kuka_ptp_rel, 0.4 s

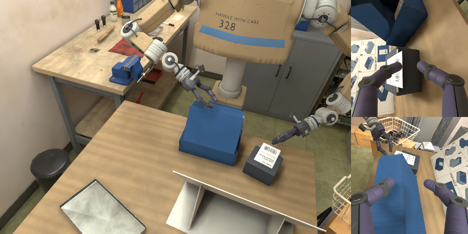R joints 38 44 -58 116 -39 -6 129, 349 -37 245, 19 86 -47, 97 -10 21, 49, tips 0 -33 146, 0 32 147. L joints -9 60 -44 95 -5 23 49, 298 258 79, 52 -74 -43, -51 14 -85, 24, tips 0 21 146, 0 -20 146. Torso joints 732. Base. Camera 1150 59 887, -70 -22 -68, -33 94 4

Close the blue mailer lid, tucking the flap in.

R: PTP_REL {A1 -0.08, A2 0.33, A3 0.12, A4 -0.03, A5 0.01, A6 0.35, A7 -0.10}
L: PTP_REL {A1 0.01, A2 0.05, A3 0.03, A4 0.12, A5 -0.01, A6 -0.09, A7 0.05}
L: GRIP(24.3)
